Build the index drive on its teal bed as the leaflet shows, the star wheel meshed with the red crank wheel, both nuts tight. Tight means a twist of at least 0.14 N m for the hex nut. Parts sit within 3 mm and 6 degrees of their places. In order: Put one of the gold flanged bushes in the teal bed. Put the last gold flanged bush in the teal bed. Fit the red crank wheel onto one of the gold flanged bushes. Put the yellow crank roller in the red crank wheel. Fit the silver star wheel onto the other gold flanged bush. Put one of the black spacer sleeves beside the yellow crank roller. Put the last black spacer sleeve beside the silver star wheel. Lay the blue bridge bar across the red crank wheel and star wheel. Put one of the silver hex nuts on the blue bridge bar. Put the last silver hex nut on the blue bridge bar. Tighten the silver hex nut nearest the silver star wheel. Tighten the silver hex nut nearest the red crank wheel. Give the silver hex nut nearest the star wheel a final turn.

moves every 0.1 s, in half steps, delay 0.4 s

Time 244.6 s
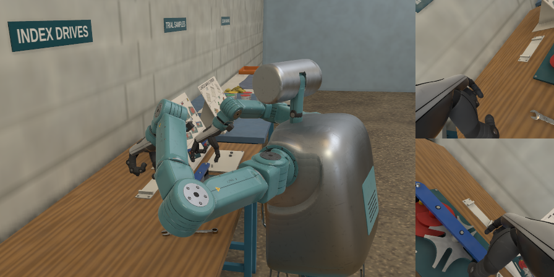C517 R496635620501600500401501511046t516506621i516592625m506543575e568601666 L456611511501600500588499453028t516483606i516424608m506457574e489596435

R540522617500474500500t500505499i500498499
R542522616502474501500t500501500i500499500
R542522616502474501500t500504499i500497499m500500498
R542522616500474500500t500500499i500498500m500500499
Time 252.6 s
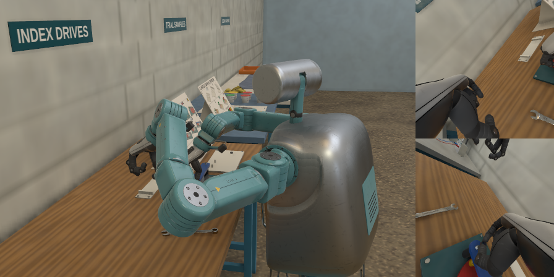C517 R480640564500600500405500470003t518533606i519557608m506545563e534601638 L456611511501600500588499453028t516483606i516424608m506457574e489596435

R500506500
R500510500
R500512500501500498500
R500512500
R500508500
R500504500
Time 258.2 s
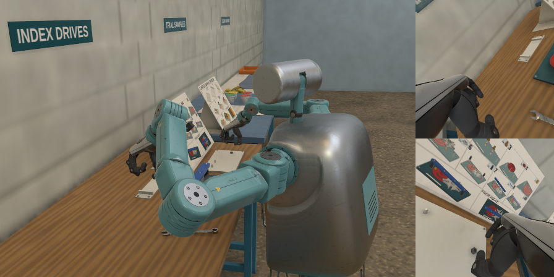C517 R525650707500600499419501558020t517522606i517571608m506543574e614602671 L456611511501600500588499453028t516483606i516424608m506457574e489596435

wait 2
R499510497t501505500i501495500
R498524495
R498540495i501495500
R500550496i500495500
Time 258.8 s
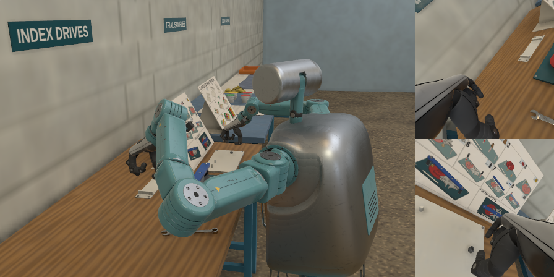C517 R525650708500600500419500558020t517522606i517571608m506543574e614602671 L456611511501600500588499453028t516483606i516424608m506457574e489596435

R501542498t500501500i500495500
R501526498t500502500i500495500
R500512500t500503500i501495500
Rt500504500i501495500
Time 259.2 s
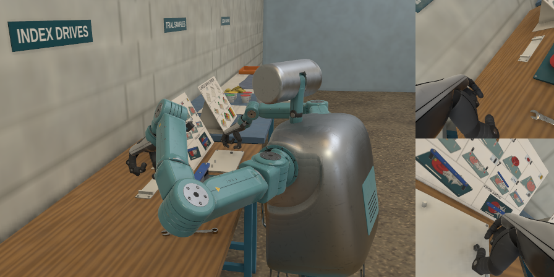C517 R525656707500600500419500558013t517527606i518566608m506543574e614603671 L456611511501600500588499453028t516483606i516424608m506457574e489596435

Rt500504500i500495500
Rt500504500i500495500
Rt500502500i500498500
Rt500500499i500499499
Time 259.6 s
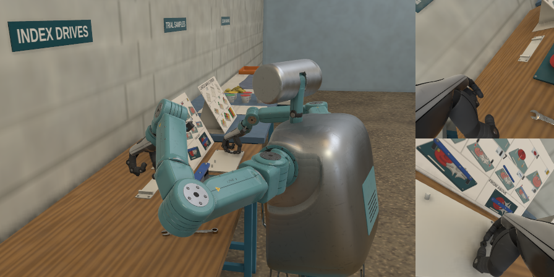C517 R525661707500600500419500558007t517530606i518560608m507543574e613604671 L456611511501600500588499453028t516483606i516424608m506457574e489596435

Rt501502498i501497498m500500497
Ri501496498
Rt501504498i501495498m500500497
Rt500503499m500500497
Rm500500497
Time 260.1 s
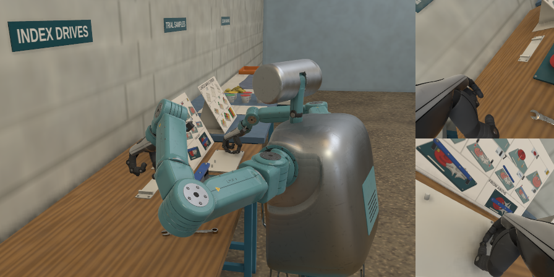C517 R525661707500600500419500558003t517532607i518557608m507543574e613604671 L456611511501600500588499453028t516483606i516424608m506457574e489596435

Rm500500497
R500500500m500500497 L501502503t500497500i500503500
R500490500 L505506512500510500500t501492500i501509500
R498476499m500500497 L511512525499524502500i500503500
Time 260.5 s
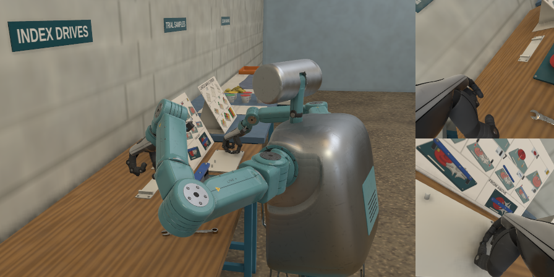C517 R525661707500600500419500558002t518533606i519557608m507543570e613604671 L456611511501600500588499453028t516483606i516424608m506457574e489596435

R495460493502498501500 L522522542499546502500t501494499i501505498m500500499
R491450479500492500500 L528532560500562500500t500503500i500502500m500500501
R480450447500476500500m500501498 L533538572501572498500t500499500i500505500e479502516
R466454414500458500500 L535540575501578498500i500504501m500500501
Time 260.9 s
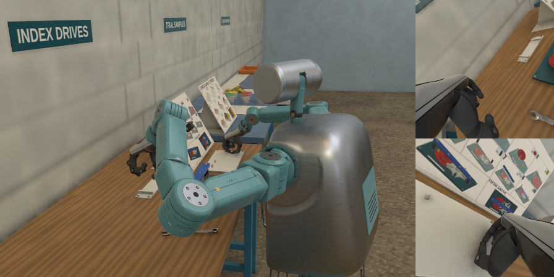C517 R525660707501600500419501558002t518533607i519557608m507544566e613604671 L456612512501600500587499450023t516480606i517427608m506457574e489596435

R456462392500448500500e489486503 L535540575502578501500
R452468383498444499500 L535542575502578501500t501496500
R449472379498444499500 L537540576503578499500t501495498i501506497m500500499
R450474377498444499500 L537540576503578499500t501488495i502513494m500500497
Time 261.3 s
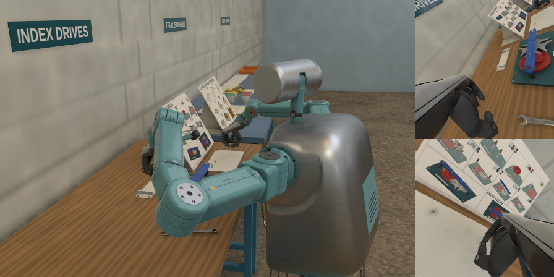C517 R523650701500600500414500551002t518533607i519557608m507544564e614602671 L462618524500600499559499419018t517477606i517432608m506457574e486597438

R450474377497442501500 L535540575500578500500t500501500i500501500m500499500e451516587
R450476377497442501500 L535540575500578500500t500502502i499495503m500500501
R451476380499442502500e424488500 L534538574502576501500
R454480379500444500500e421488497 L531536566502570501500m500500501
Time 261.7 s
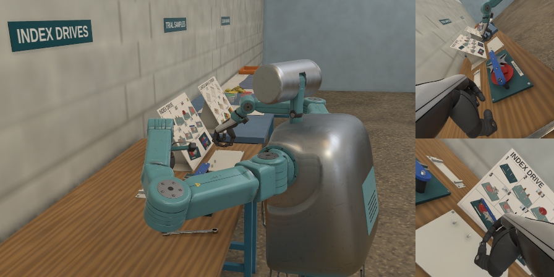C517 R513643676500600501401500514003t518533607i519557608m507545563e609600672 L469627540500600500504500400011t517472606i518436607m506457574e476600448

R454488387500448500500e417494492 L524526551502552501500
R461502399498454499500e424500489 L516516532500532500500
R473518434497468501500 L507508516500516500500
R487526467499484502500
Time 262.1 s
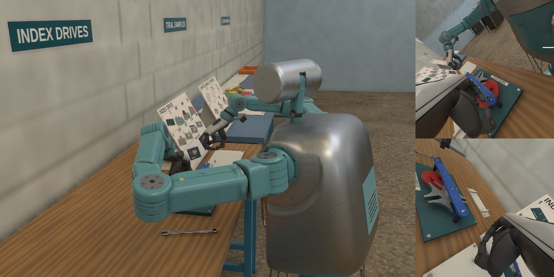C517 R503638650500600500404500471003t518533607i519557608m507545563e595598672 L477635557500600500448500414009t518471606i518436608m506457574e466605469

R497518489
hold
hold
hold
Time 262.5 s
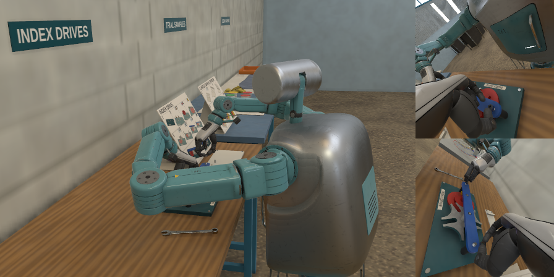C517 R495638629500600500419500441003t518533607i519557608m507545563e579598670 L480639565500600500426500432010t518471606i518435608m506456574e463608482

hold
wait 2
R499504502 L500504500
R499508502498500499500 L498508499
R500512500 L499512497
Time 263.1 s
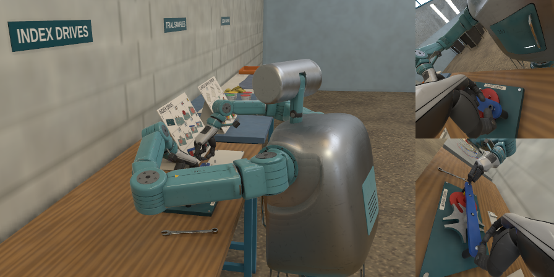C517 R494640628500600500420500440003t518533607i519557608m507545563e578599670 L480639565500600501426500432010t518471606i518435608m506456574e463608482

R501514498 L501514498
R502512501 L500514500
R502508501 L500512500
R500504500 L500510500
R500504500501502498500 L500508500
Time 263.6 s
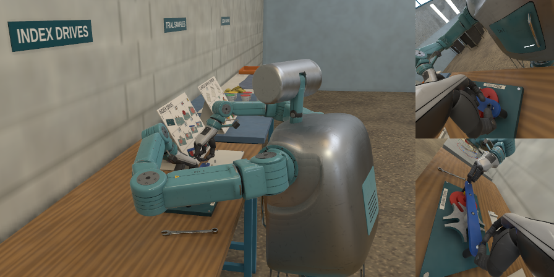C517 R494641628500600499420500440003t518533607i519557608m507545563e578600670 L480641564500600501426500432010t518471606i518435608m506456574e463608481

R499504502501520498500
R499504502500542500500
R501504503500552500500
R501504503500552500500
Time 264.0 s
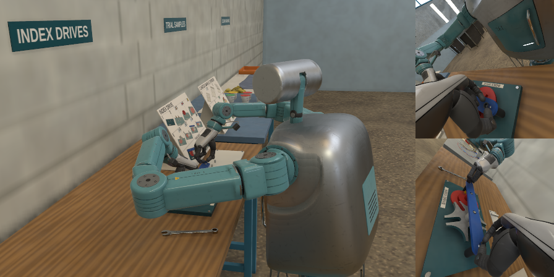C517 R494643628500600500420500440003t518533607i519557608m507545563e579600670 L480643564500600501426500432010t518471606i518435608m506456574e464610481

R502504501500552500500t499503498
R502504501500554500500e494490499
R502504501500554500500
R502504501500550500500
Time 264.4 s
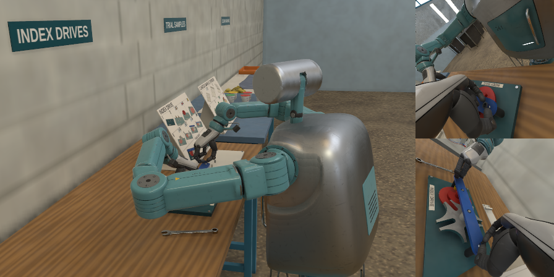C517 R494643628500600500408500461003t518533607i519557608m507545563e581599670 L481644564500600501426500432010t518471606i518435608m506456574e464610481

R500502500500532500500
hold
hold
R499504502
